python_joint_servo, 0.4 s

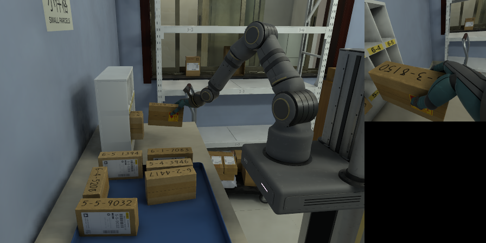R joints 72 35 13 111 -25 -24 73, 394 -443 149, 77 -2 -63, -3 -100 -1, 42, tips 13 12 104, 18 67 105, 3 68 105. Torso joints 575. Base. Camera 482 713 527, -11 -93 -34, -99 11 1
arm.servo_j([1.261, 0.605, 0.223, 1.935, -0.438, -0.414, 1.272])
arm.gripper.move(0.042)
arm.move_thumb(0.013, 0.012, 0.104)
arm.move_index(0.018, 0.067, 0.105)
arm.move_middle(0.003, 0.068, 0.105)
torso.move(0.575)
base.move(0.000, 0.000, 0.000)

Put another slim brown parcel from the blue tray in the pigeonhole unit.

arm.servo_j([1.193, 0.610, 0.195, 1.894, -0.388, -0.368, 1.226])
arm.gripper.move(0.028)
arm.move_thumb(0.014, 0.037, 0.098)
arm.move_index(0.018, 0.050, 0.102)
arm.move_middle(0.003, 0.061, 0.104)
